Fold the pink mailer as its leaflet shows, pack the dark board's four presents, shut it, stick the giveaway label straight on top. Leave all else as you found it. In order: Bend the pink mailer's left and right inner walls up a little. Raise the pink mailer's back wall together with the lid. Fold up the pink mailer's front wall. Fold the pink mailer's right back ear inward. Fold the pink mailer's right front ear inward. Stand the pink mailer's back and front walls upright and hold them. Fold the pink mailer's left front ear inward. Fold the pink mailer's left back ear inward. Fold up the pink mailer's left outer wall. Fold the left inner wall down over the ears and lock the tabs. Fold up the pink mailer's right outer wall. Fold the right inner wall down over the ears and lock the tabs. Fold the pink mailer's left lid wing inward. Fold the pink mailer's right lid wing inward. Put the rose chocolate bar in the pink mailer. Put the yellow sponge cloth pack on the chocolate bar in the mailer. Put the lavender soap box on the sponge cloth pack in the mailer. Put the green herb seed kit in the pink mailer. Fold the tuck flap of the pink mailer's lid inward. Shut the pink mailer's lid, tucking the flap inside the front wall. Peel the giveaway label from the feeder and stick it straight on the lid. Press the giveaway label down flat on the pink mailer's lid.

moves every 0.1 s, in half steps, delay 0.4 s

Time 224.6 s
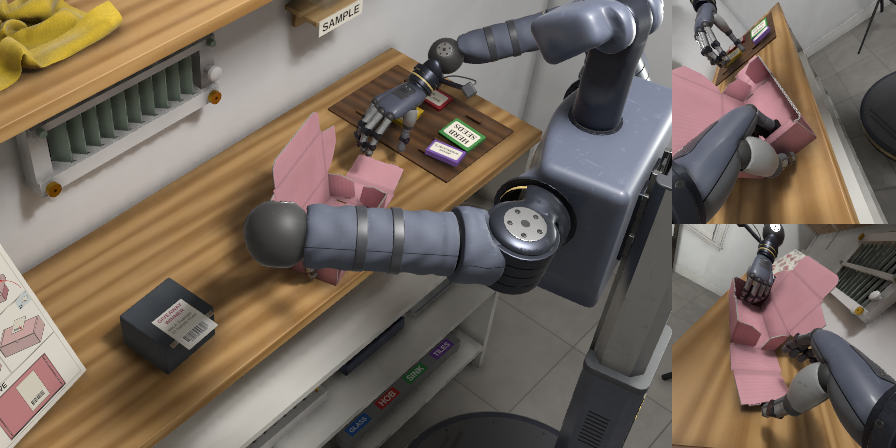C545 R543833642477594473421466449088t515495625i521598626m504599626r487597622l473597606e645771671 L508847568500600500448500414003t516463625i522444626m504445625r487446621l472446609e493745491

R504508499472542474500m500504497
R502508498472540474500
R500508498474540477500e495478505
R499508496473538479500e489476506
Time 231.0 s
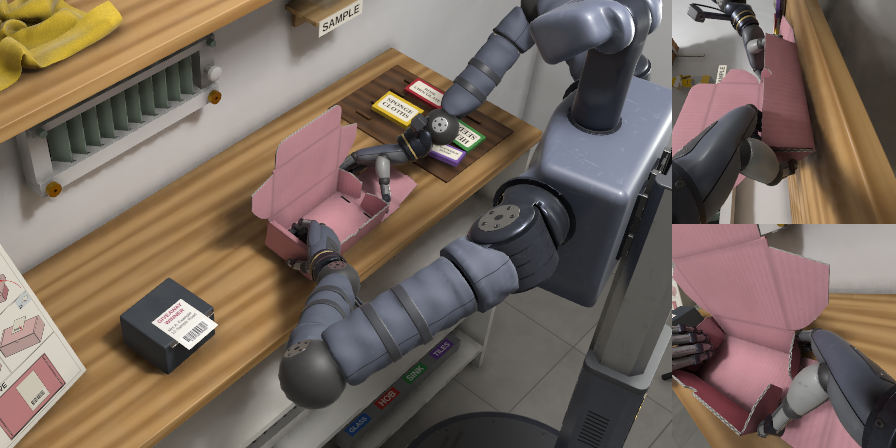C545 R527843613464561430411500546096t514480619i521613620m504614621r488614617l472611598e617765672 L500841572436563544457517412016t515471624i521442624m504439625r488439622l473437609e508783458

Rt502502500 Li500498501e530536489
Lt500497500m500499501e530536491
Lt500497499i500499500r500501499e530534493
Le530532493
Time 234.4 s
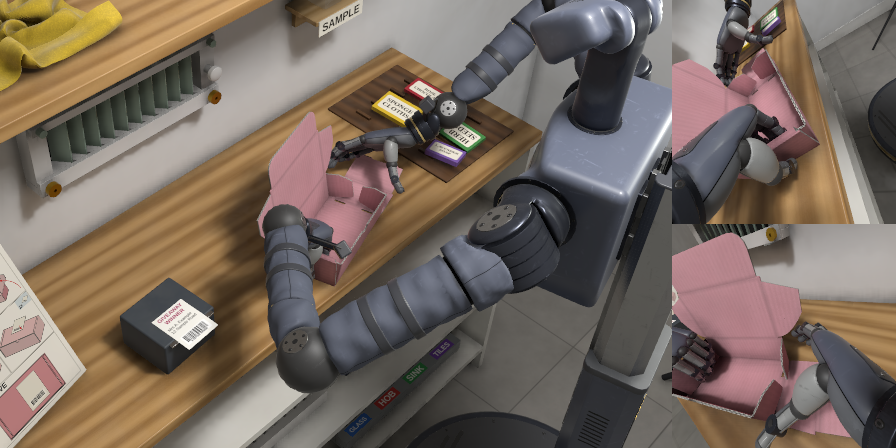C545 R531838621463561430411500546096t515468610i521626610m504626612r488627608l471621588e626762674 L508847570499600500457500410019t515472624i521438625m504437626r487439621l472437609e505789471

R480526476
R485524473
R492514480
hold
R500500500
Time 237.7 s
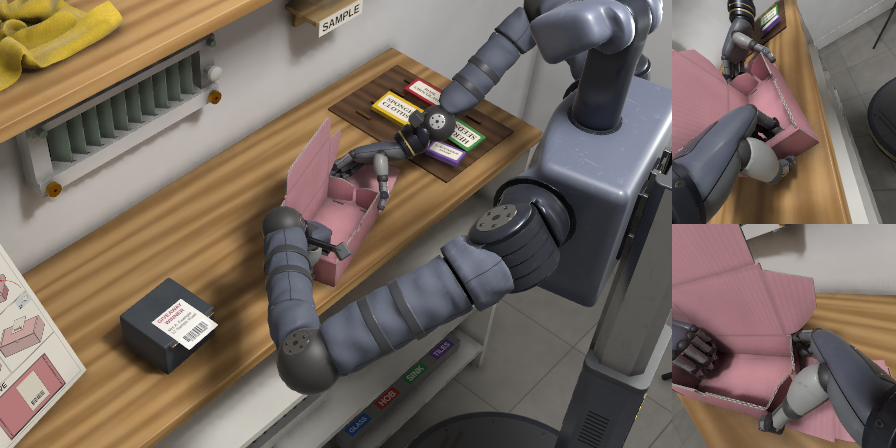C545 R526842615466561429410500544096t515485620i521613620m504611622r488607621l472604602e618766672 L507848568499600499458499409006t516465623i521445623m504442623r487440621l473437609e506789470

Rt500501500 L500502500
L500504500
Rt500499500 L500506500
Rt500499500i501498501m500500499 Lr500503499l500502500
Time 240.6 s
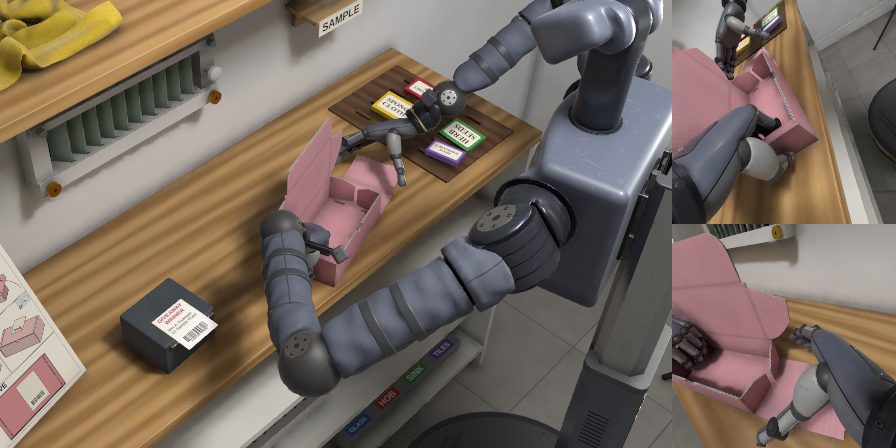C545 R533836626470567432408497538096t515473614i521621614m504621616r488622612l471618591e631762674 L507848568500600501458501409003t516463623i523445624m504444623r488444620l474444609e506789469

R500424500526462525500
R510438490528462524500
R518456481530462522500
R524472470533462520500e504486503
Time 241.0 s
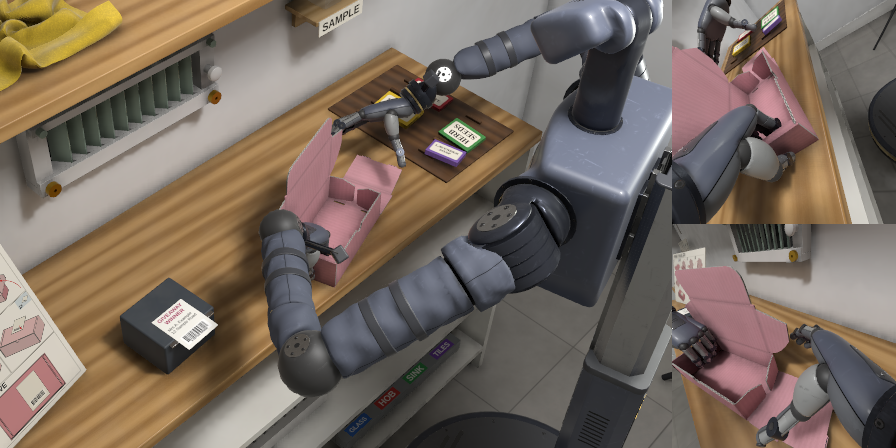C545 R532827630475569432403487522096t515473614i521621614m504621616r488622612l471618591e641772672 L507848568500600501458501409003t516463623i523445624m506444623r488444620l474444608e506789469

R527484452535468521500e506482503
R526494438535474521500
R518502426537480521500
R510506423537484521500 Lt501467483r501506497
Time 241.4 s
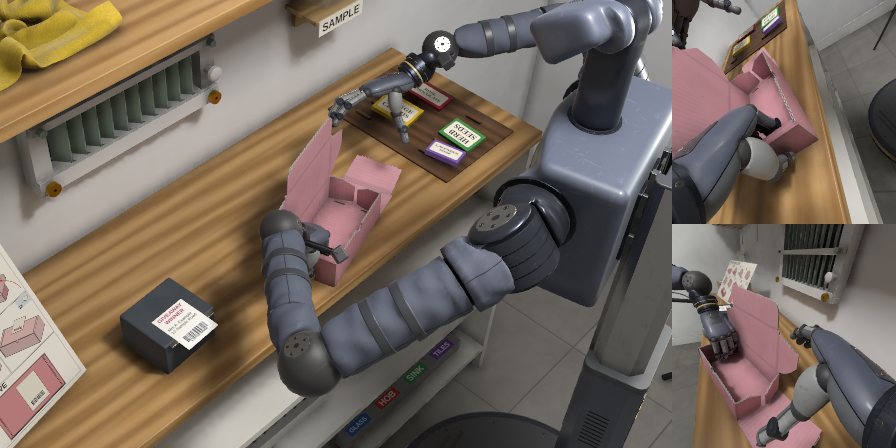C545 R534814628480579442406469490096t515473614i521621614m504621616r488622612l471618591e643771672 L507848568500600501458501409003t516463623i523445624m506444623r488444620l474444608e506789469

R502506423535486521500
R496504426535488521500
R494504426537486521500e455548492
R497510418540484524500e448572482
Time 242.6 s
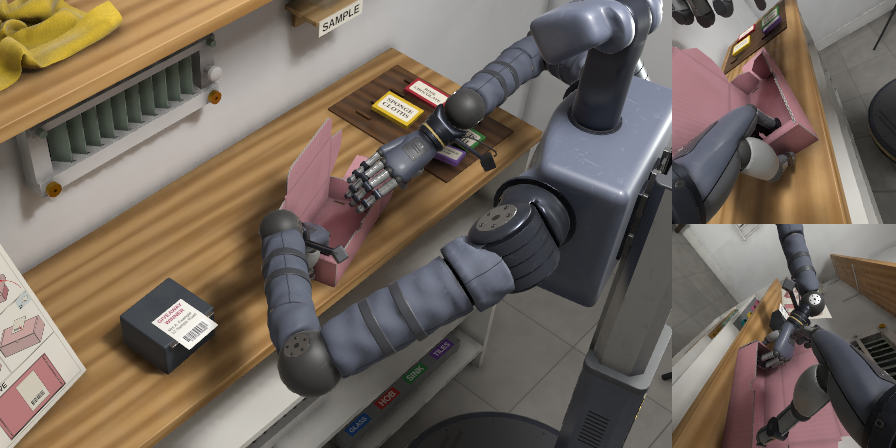C545 R536816584452588505440472425096t515473614i521621614m504621616r488622612l471618591e619787666 L507848568500600501458501409003t516463623i523445624m506445623r489444620l474444608e506789469

Rt526518506i502506497m500504500r500501500
Rt554547502i503513492m500515497r499506498l499501499
Rt562577485i504513491m500523493r497512494l495502498
Rt537593464i504515487m501522490r496518488l492502498
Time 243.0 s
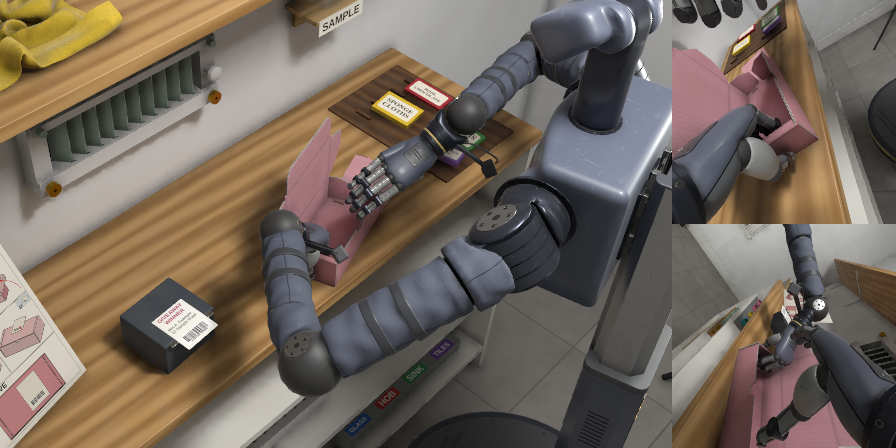C545 R536816583451587506442472424096t515473614i521621614m504621616r488622612l471618591e618788665 L507848568500600501458500409003t516463623i523445624m506445623r489445620l474444608e506789469

Rt492588457i503511490m501517489r496514490l491501498
Rt474557472i502507493l494502497 Lt500468483m499510494l501500500
Rt479525489i500500499m500503497
Rt490501504i495482516m499485513r500495504l499501499
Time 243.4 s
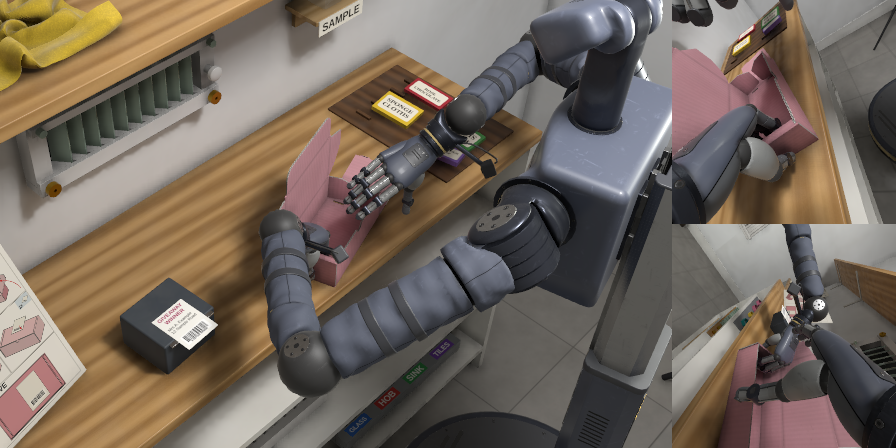C545 R536816583451587506442472424093t579530611i524634606m504641611r486631608l468619590e618788665 L507848568500600501458500409003t516463623i523445624m506445623r489445620l474444608e506789469

Rt493483512i490452529m499440523r502463519l501486510 Lt501468484l498499500
Rt484469513i491421525m500402497r505416506l507449517
Rt473458504i496425511m502412461r506409470l515423491
Rt470460495i500454499m504452454r505440452l514435464
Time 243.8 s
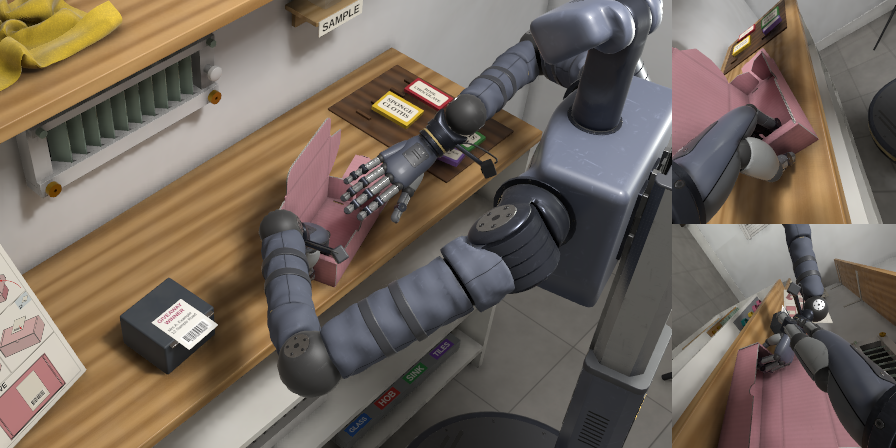C545 R536816583451587506442472424031t562601576i526641599m504652603r483642600l461621587e618788665 L507848568500600501458501409003t516463623i523445624m504445623r489445620l475444608e506789469

Rt478472493i501483497m502488473r503480464l514471458
Rt490487496r501497487l505495479
Rt496496497i500499500m500500494r500499493l501499494
R494504491501496504500t497498498i500496499r500500494l500500497
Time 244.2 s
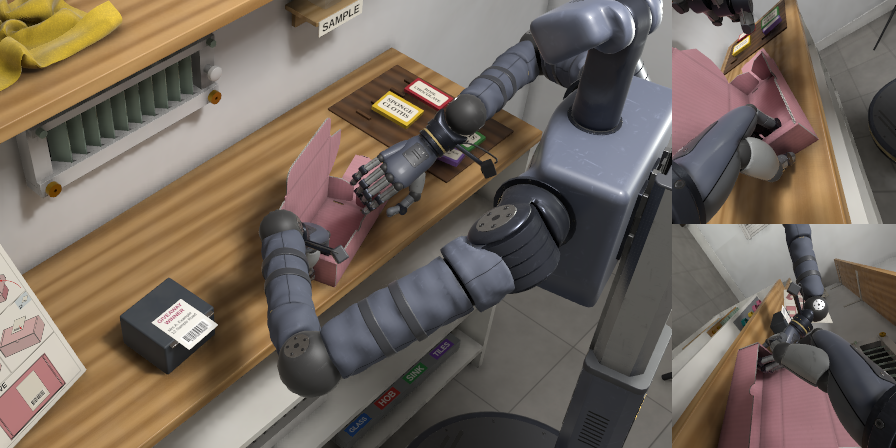C545 R536816583451587506442472424000t544573589i516569628m504556605r488560607l464568603e618788665 L507848568500600501458501409003t516463623i523445624m504445623r489445620l473443608e506789469

R479516470504486511500m500500497r500500496
R468526451507478518500
R464530444508476520500 Lm501511494r500506497
R461530446507476520500
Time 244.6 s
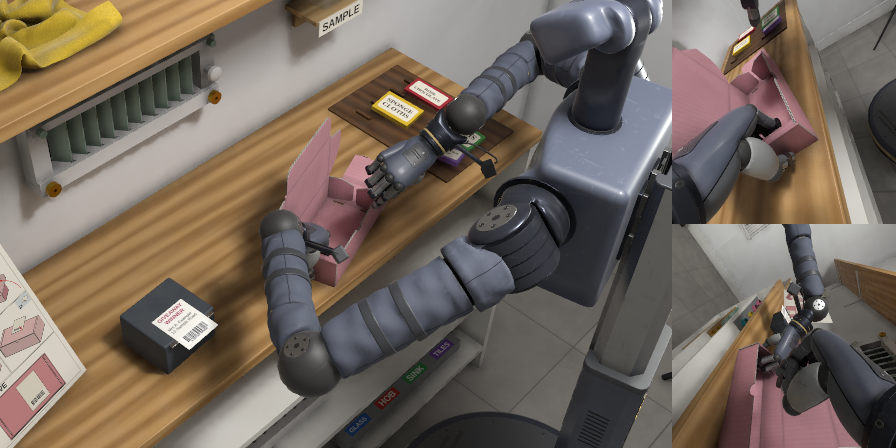C545 R536816583451587506442472424000t523546582i517552626m506544577r490540570l478538562e618788665 L507848568500600501458501409003t516463623i523445624m504445623r489445620l473443608e506789469

R462530452505478517500
R458530462504484513500
R450534472
R455534481502498502500
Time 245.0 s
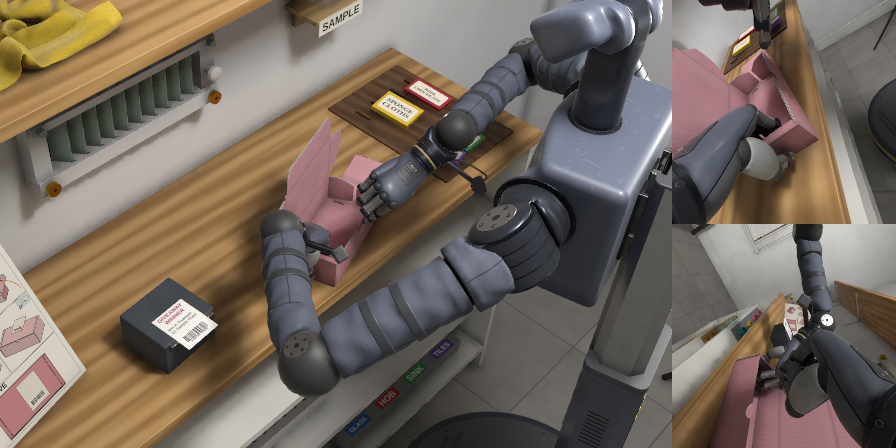C545 R530820574441581503455470415000t521545581i517548625m506544574r490540566l478539560e611793661 L507848568500600501458501409003t516463623i523445624m505445623r489445620l473443608e506789469

R473526493
R490516500 Lm499510494r501507496
R498514502
R500514502
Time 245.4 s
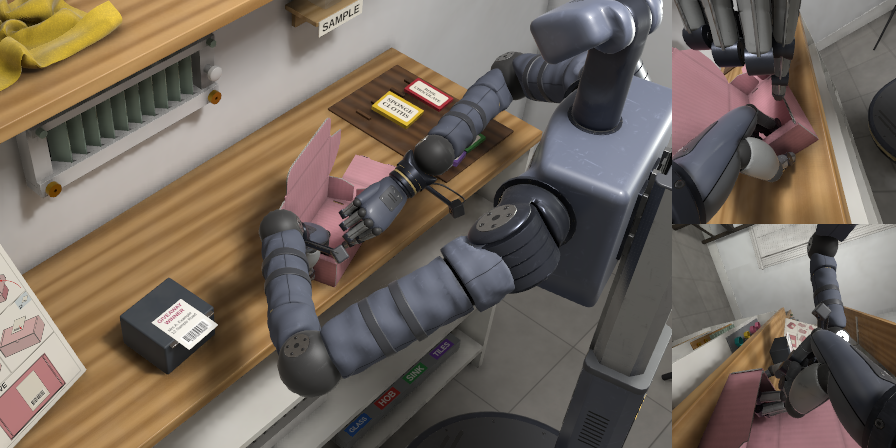C545 R520827566434575498468470410000t521545581i517548625m506544574r490540566l478539560e603797655 L507848568500600501458500409003t516463623i523445624m506445623r488445620l473443608e506789469

R500514502 Lm500511493r500506497
R499512504
hold
hold
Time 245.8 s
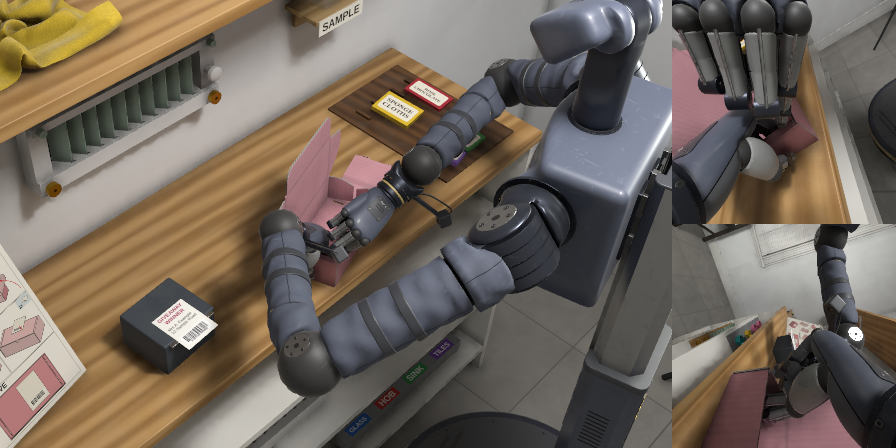C545 R517832565434575498469470410000t521545581i517548625m506544574r490540566l478539560e601799653 L507848568500600501458500409003t516463623i523446624m504445623r489445619l473443608e506789469

hold
Lt500470486i497517492
Lt499476490i497514494m502509495r501505497
Lt498480492i498510496
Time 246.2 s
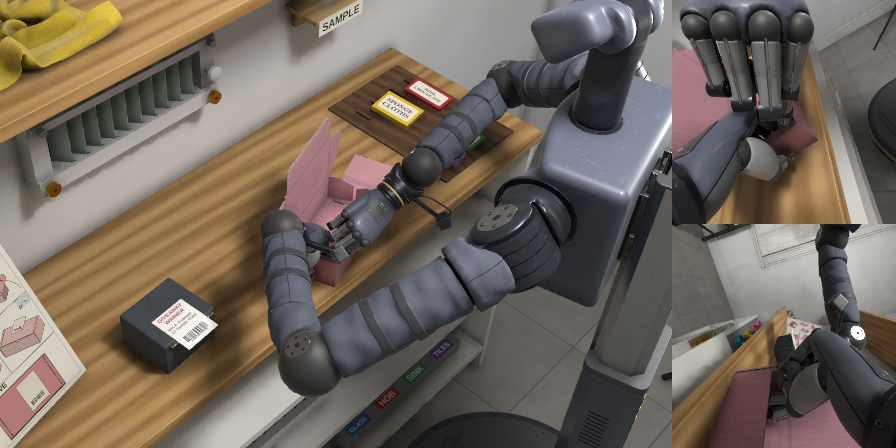C545 R517832565433574498469469410000t521545581i517549625m506544574r490540566l478539560e602800653 L507848568500600500458500409003t516463623i523446624m503445622r488445619l473443608e506789469

Ri500498499 Lt499482494i500508497m502508496r500503498
Lt499484494m500506496r500501499
Lt499485495i500507497m500505497l500499501
R498512502i500499500 Lt500486495i500506498m500504498r500501500
R497514504i500501500 Lt500487496r500501500
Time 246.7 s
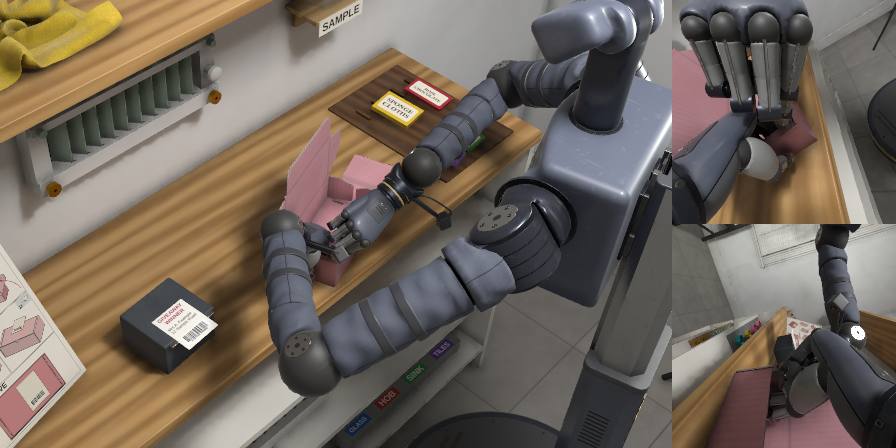C545 R517832565433574498469469410000t521545581i517549625m506544574r490540566l478539560e602800653 L507848568500600500458500409004t515464623i521445624m504445622r489445619l473443608e506789469

R499518506i500499500 Lt500488496l500501500
R499520506i501497499 Lt500486495i500508497m500507497
R497522506
R497526506i501496499 Lt500487496l500501500
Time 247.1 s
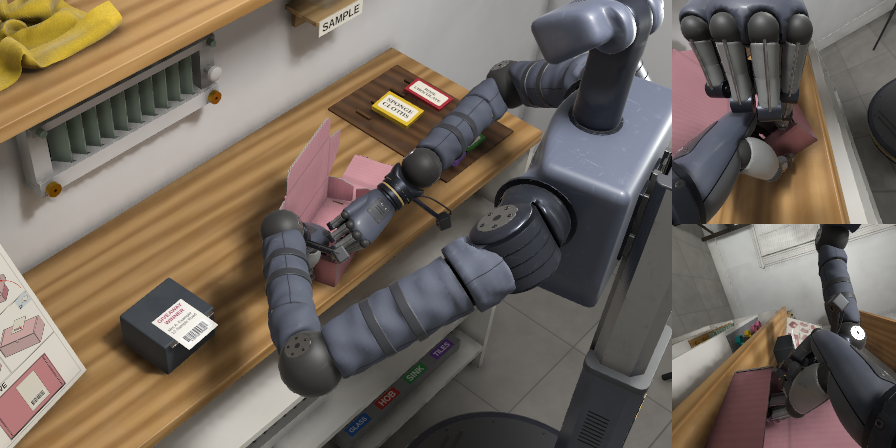C545 R517832565433574498469469410000t521545581i517549625m506544574r490540566l478539560e602800653 L507848568500600500458500409005t515464623i520445624m505444623r488444619l473442609e506789469

R497528507
Ri501494498
R497528507
hold
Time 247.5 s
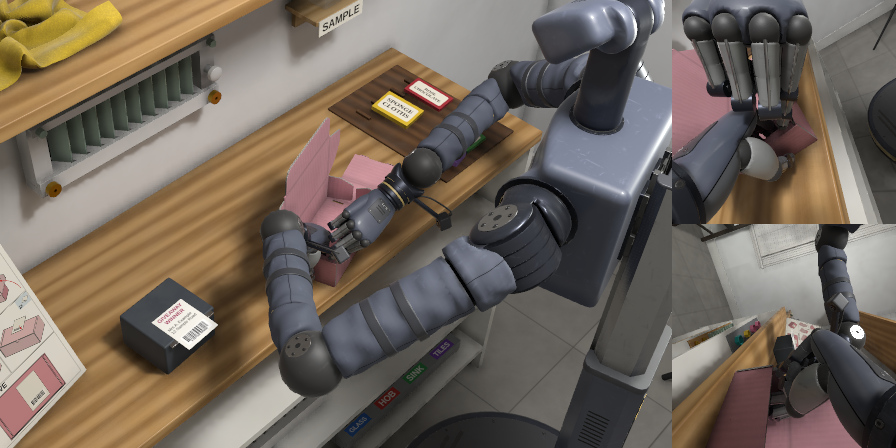C545 R517833565432573497470469410000t521544581i517550625m506544574r490540566l478539560e603800653 L507848567500600500458500409004t515464623i520445624m505444623r488444620l473443609e506789469

Ri501494498
hold
hold
R497520504i501493498 Lt500488496i500506498m500505497r500501500l500501500
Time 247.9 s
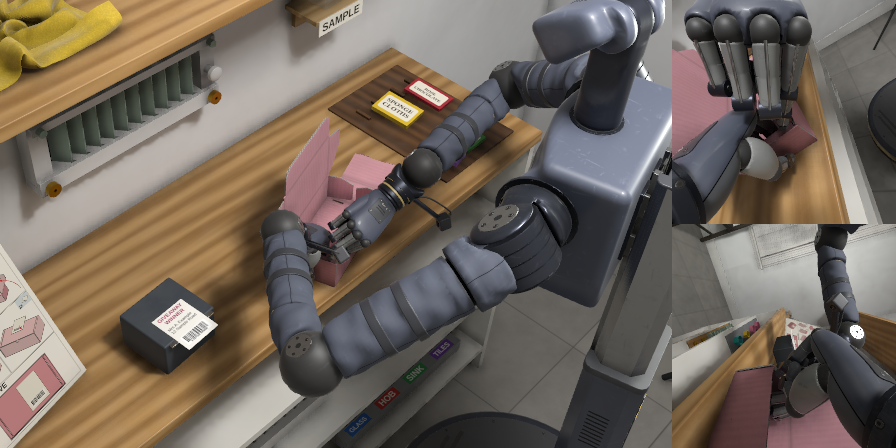C545 R517833566432573497470468410000t521544581i517550625m506544574r490540566l478539560e603800653 L507848568500600501458500409005t515464624i520445624m505445623r488444619l473443609e506789469

R498512500i501493497 Lt500490497m500505498r500499500
R496506497i501493498 Lt500491497i500505498m500504498
R498500498i501492497 Lt500492498i500505499m500504499
Ri501492497 Lr499497501l500501500
R500502500 Lt500493498i500505499m500504499
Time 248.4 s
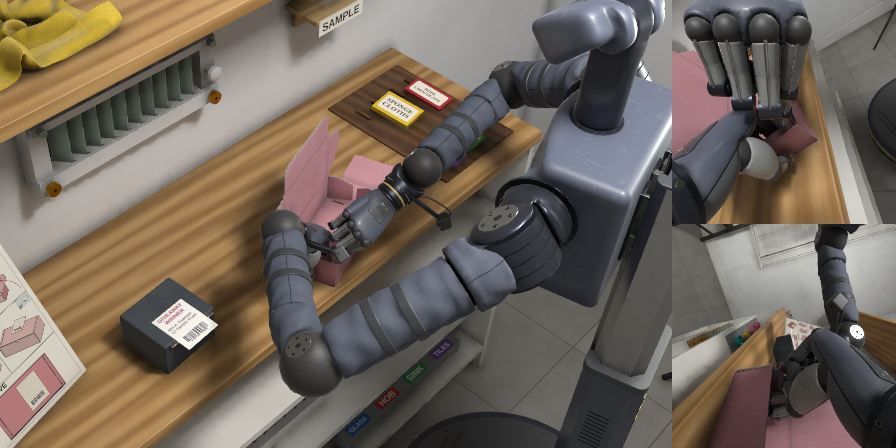C545 R517833565432573497470468410000t521544581i517550625m506544574r490540566l478539560e603800653 L507848568500600500458500409005t515464624i520445624m505444623r488444620l473444609e506789469

Ri501495498 Lm500503498
Li500504498r500499501
Ri501496499
R501506504
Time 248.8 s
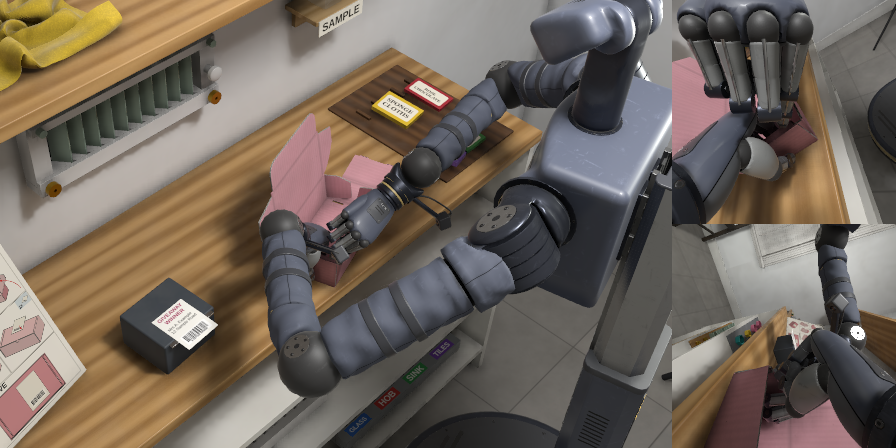C545 R516832565433574498469469410000t521544581i518545624m506544574r490540566l478539560e602800653 L507848568500600501458500409005t515464624i520444625m505444624r487441620l473444609e506789469

R501510504i500498499
R501514504i500497499 Lr500501500l501501499
R501518506
R499522508i500498499
R499526508i500498499 Li500504499r500501500l500499500
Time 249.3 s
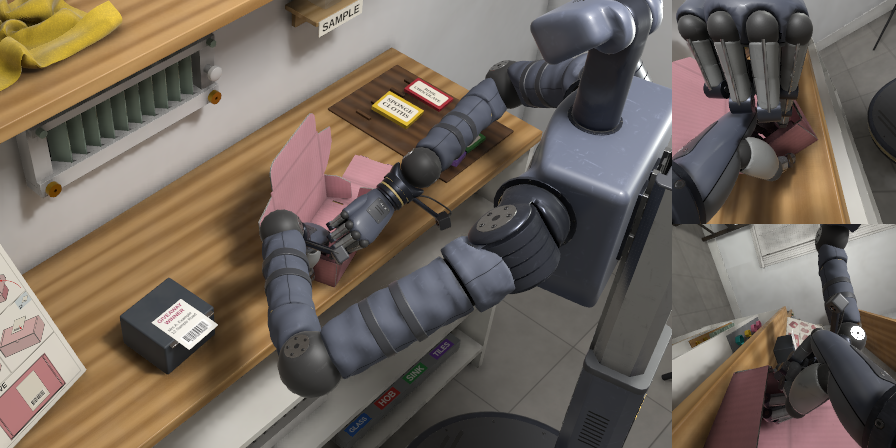C545 R516832565433574498469469410000t521544581i518546624m506544574r490540566l478539560e602800653 L507848568500600501458500409005t515464624i520444625m505444623r488440621l473444609e506789469

R496528509i500498499
R496532509i501497499
hold
hold
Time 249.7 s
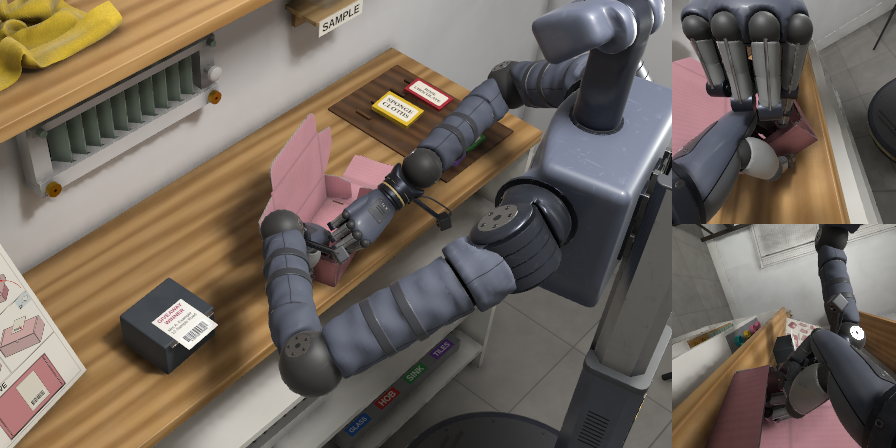C545 R517832565432573497470469410000t521544581i517547624m506544574r490540566l478539560e603800653 L507848568500600500458500409005t515464624i520444625m505444623r488441621l473444609e506789469

Ri500497499
R495526505
R496516501i500498499
R496508497e488494500
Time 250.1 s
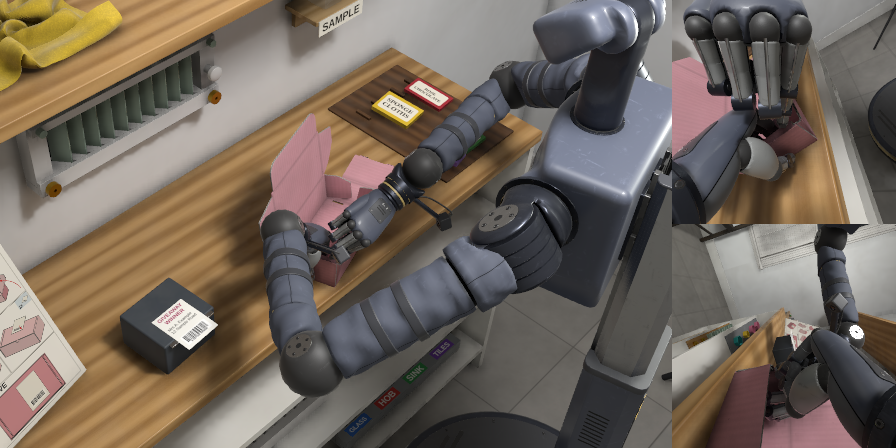C545 R517833565432573497470468410000t521544581i517548624m506544574r490540566l478539560e603800653 L507848567499600500458500409005t515464624i520444625m505444623r488441621l473443609e506789469

R497498495
R499496496i500498499
Ri500498499
R500502500
R500506502i500501500
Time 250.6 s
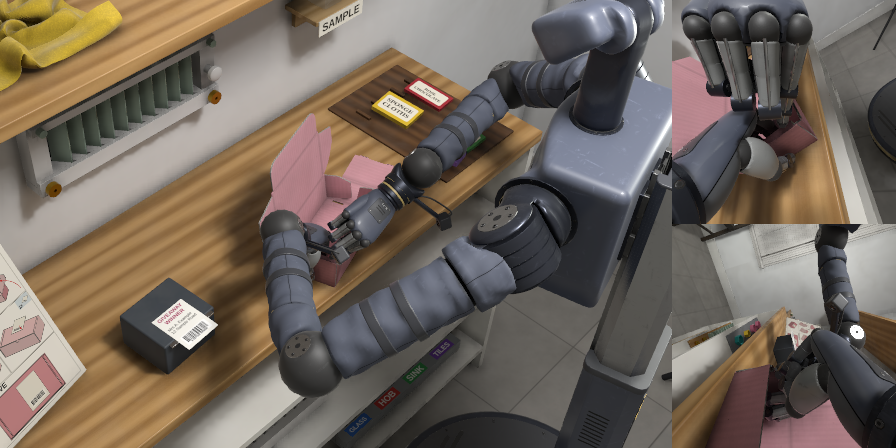C545 R517832565433574498469469410000t521544580i517547624m506544574r490540566l478539560e602800653 L507848567500600500458500409005t515464624i520444625m505444623r488441621l473443609e506789469

R498510502
R497512504
R497514504
Ri500502501
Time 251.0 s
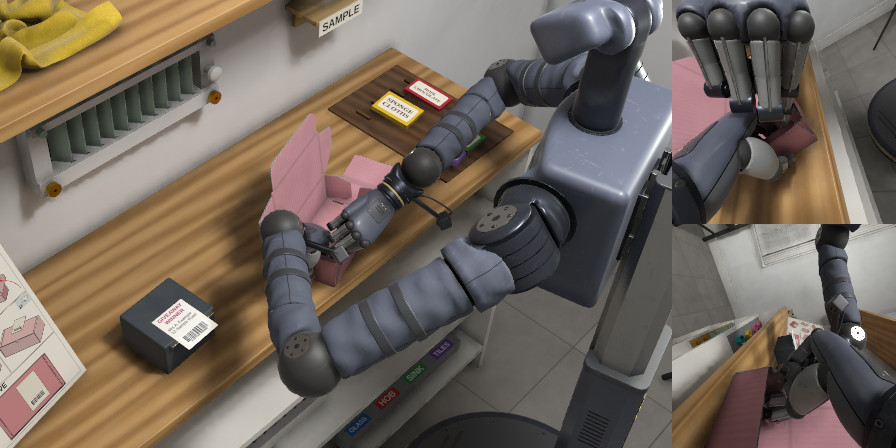C545 R517832565433575498469470410000t521544580i518544623m506544574r490540566l478539560e601799653 L507848568500600500458500409005t515464624i520444625m505444623r488441621l473443609e506789469

R497514504
Ri499504501
Ri499505501
Lt500497499i500502499m500502499
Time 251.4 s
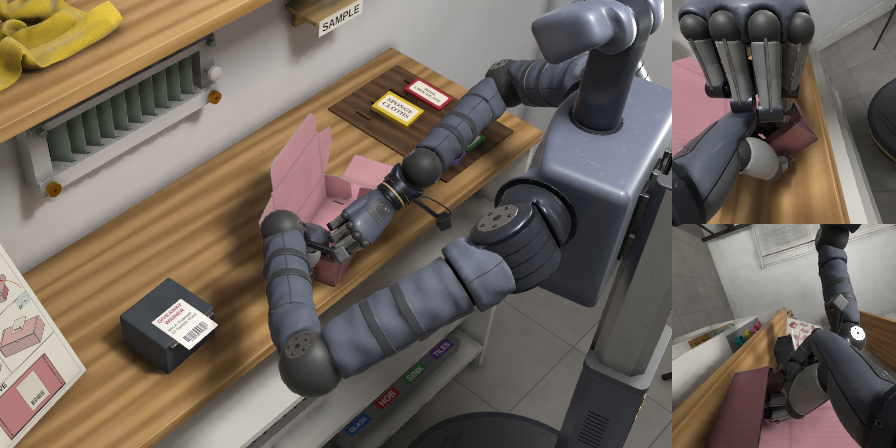C545 R517832565433574498469469410000t521544580i518545623m506544574r490540566l478539560e601799653 L507848567500600500458500409005t515464624i520444625m505444623r488441621l473443609e506789469

Ri499505502 L498502502t500499500i500499500m500500501
Ri499505502 Lt500501500i500498500m500498500r500498500l500498500
L499500504t500502500i500497500m500497500r500497500l500497500
Ri500499500 Li500497500r500497500l500497500
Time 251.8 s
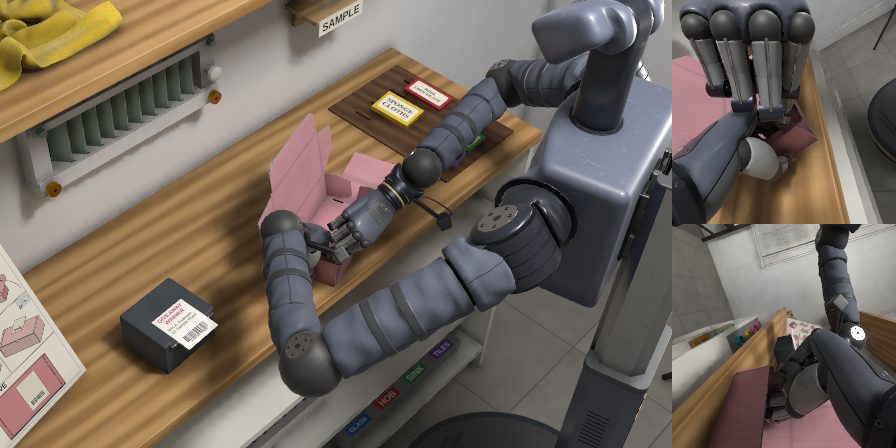C545 R517832565433574498469469410000t521544581i517547624m506544574r490540566l478539560e601799653 L507848567500600500458500409005t515464624i520444625m505444623r488441621l473443609e506789469

hold
Ri500498499
Li500498501
Ri500499500
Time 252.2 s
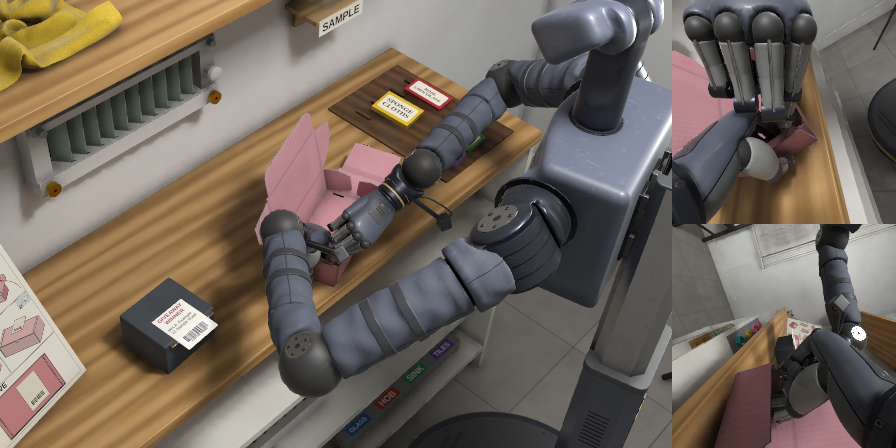C545 R517833564433574497469469410000t521544581i516552626m506544574r490540566l478539560e601799653 L507848568500600500458500409010t515467624i520443625m505442623r488440621l473442609e506789469

Ri501497499 Lt500499499
Li500499500
hold
Ri501496499
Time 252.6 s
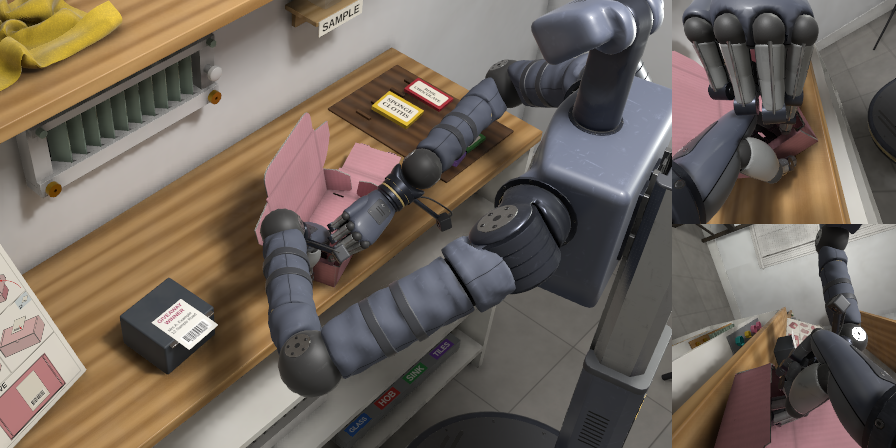C545 R517833564433574497469469410000t521544581i516552626m506544574r490540566l478539560e601799653 L508847568500600500458500409013t515468624i520441625m505441624r488438621l473440609e506789470

Ri501495499
hold
R497512506i501495498
R499510506i501495498 Li500501500
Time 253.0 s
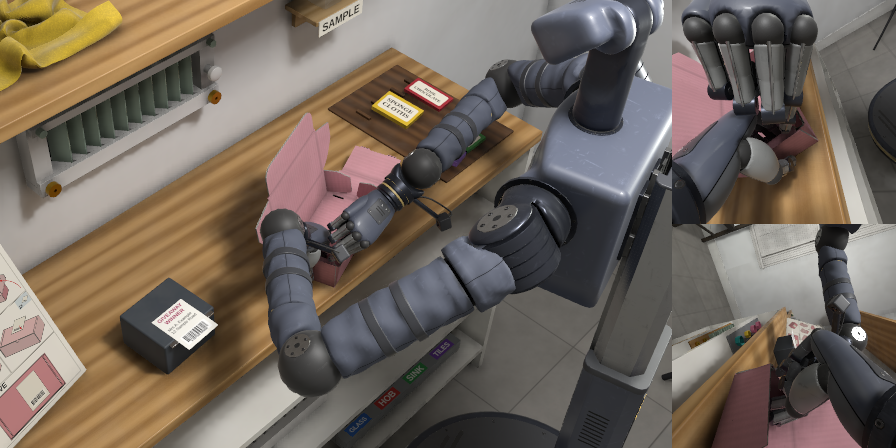C545 R517832565433574497469469410000t521544581i517551625m506544574r490540566l478539560e601799653 L508847568500600500458500409013t515468623i520440625m505441624r488438621l473440609e506789470

R501510506
R501508506
Ri500498500
R501508504 Lt500500501i500497500m500498501r500499500l500495500
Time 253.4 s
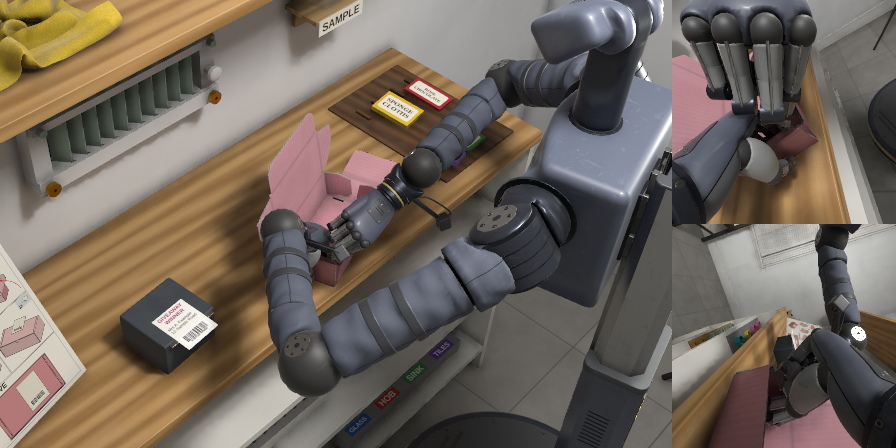C545 R517832565433574498469469410000t521544581i518547624m506544574r490540566l478539560e602799653 L507847568500600500458500409013t515468623i520440625m505441624r488438621l473440609e506789470

Lt500501501
Lm500497501r500499500
Ri501495498 L498496500t500504501i500495501m500495501r500496500l499495500
L493464497t500512501i500488501m500487501r500489500l500488500
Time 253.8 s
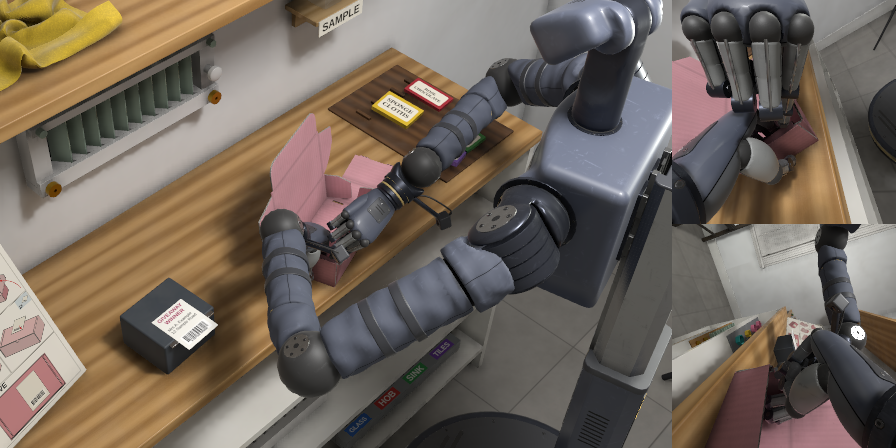C545 R517832565433574498469469410000t521544581i517547624m506544574r490540566l478539560e602799653 L507848568500600500458500409012t515468623i520441625m505441624r488438621l473440609e506789470

L487426492498498498500t500520500i500480500m500483500r500486501l499483501
L486414485498494498500t500525500i500475500m500478501r500480501l499477499
L488424479497492493500t500527499i500474499m500475500r500474500l500477496
L488446465496480487500t500526498i500480500m500474500r500471499l501481493
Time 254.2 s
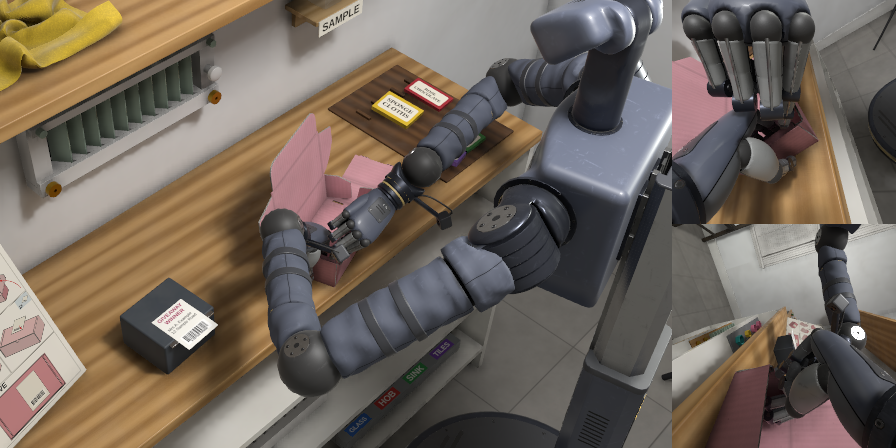C545 R517832565433574498469469410000t521544581i517549625m506544574r490540566l478539560e602799654 L507847568500600500458500409017t515469624i520437625m504437625r488436621l473435609e506789470

L484468452497464481500t500525493i501475492m500471493r500470493l500478487
L485484438496454479500t501523490i500474486m500471487r500476490l499479485
L484492434496452477500t499520488m500481489r500480487l498481484
L484500442498454477500t500513491i500487491m500489492
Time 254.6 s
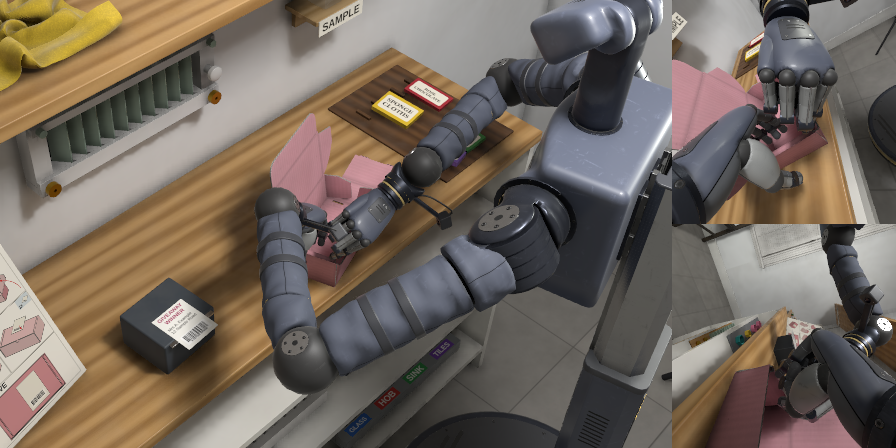C545 R517832565433574498469469410000t521544581i517549625m506544574r490540566l478539560e602799654 L505831565502600499461500408070t515496625i521409626m504412626r487413623l472409608e504783466

L486506455500456476500i500495496l499495495
L487508471505456474500
L489510484509456473500m500499499r500499500
L492512490511456472500
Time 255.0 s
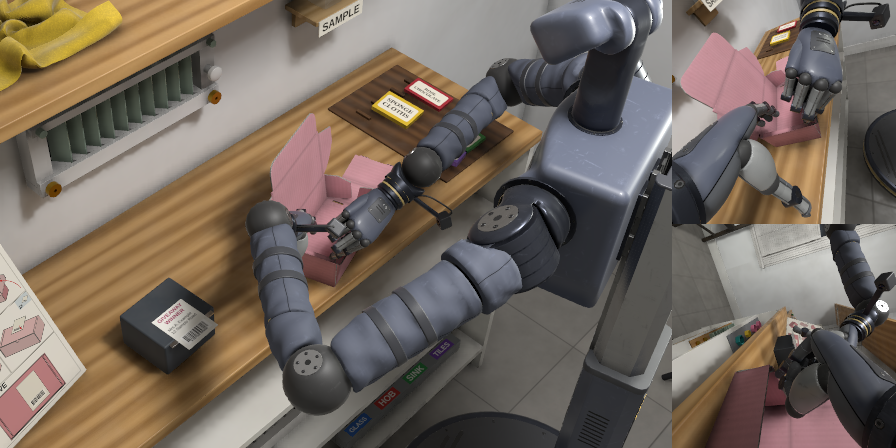C545 R517832565433574498469469410000t521544581i517548624m506544574r490540566l478539560e602799654 L502826553517599500491501400096t515526616i521379614m504378615r487380613l471383592e509777452

L493514493512456470500
L493516493512456470500
L493516495511456472500
L497516506513458476500
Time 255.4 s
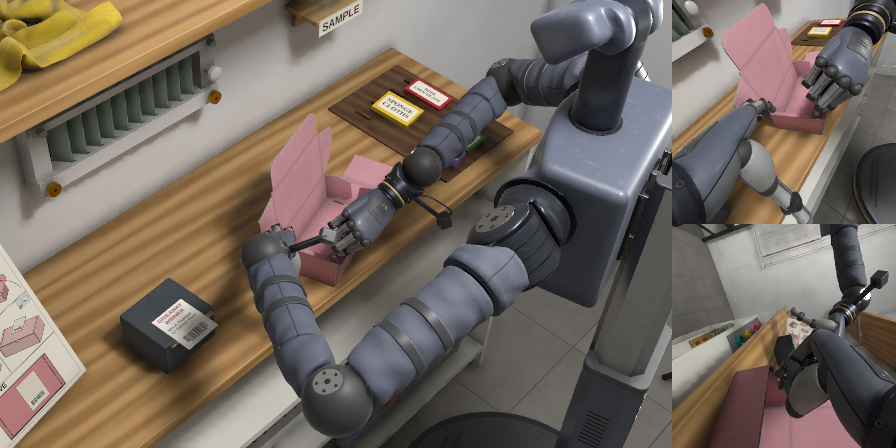C545 R517832565433574498469469410000t521544581i517548625m506544574r490540566l478539560e602799654 L500827546533594512524503403096t515532610i521374610m504374612r487373608l470378587e515774443

L499520514514460480500e507498493
L503522525513464484500
L504520533512468488500
L509518538512470490500e506540509
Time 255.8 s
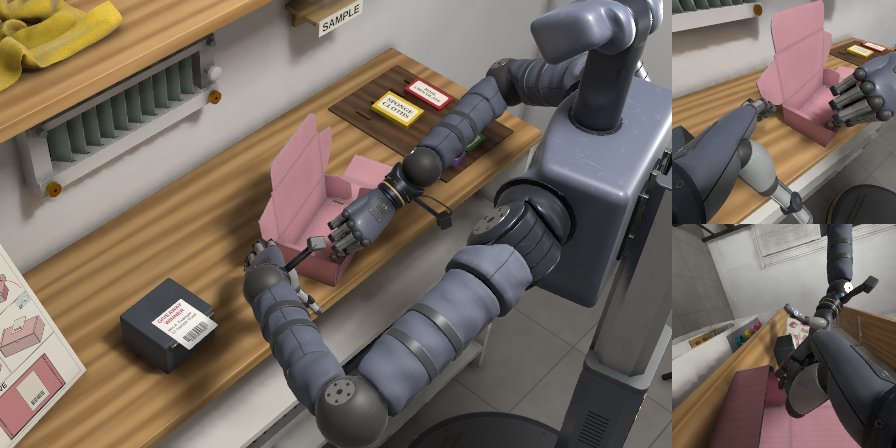C545 R517832565433574498469469410000t521544581i517548625m506544574r490540566l478539560e602799654 L500830545546583533555502417096t515532610i521374610m504374612r487373608l470378587e519773437

Ri501494498 L511518539514470490500e521564508
L511520541514468488500
Ri501493497 L509520540514466488500
Ri501494497 L513528551509474494500
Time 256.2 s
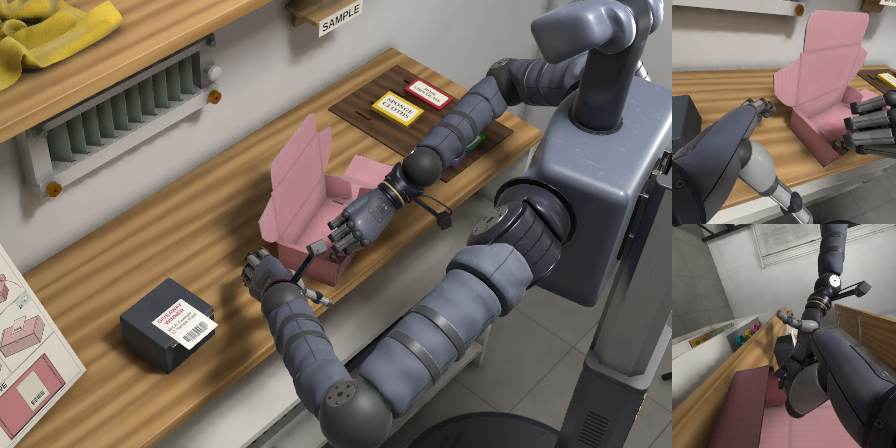C545 R517832565433574498469469410000t521544581i517548625m506544574r490540566l478539560e602799653 L500834551544573553576501435096t515532610i521374610m504374612r487373608l470378587e520774437

Ri501494497 L522540565505488497500
Ri501492497 L518532554
hold
Ri502491496 L499502504
